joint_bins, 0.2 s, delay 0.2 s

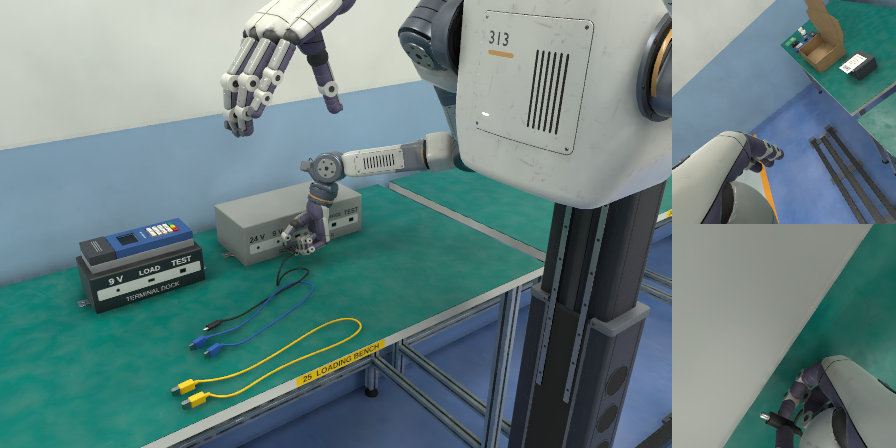R joints -43 13 52 97 56 -62 132, 158 -591 40, 84 -10 -53, -53 3 -85, 0, tips 15 34 106, 20 54 109, 6 45 63, -10 43 56, -22 42 51. L joints 116 14 -86 111 -99 95 -84, 449 -47 526, 0 0 -100, -100 0 0, 96, tips 15 12 123, 21 -106 124, 4 -106 125, -13 -107 122, -28 -104 102. Torso joints 860. Base. Camera 742 471 677, -51 -75 -43, -82 57 -1

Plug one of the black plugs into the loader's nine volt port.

129 129 128 127 128 128 127 0 128 128 128 128 128 128 128 128 128 128 128 128 128 128 128 128 128 128 128 128 128 128 255 128 128 128 128 128 128 128 128 128 128 128 128 128 128 128 128 128 128 128
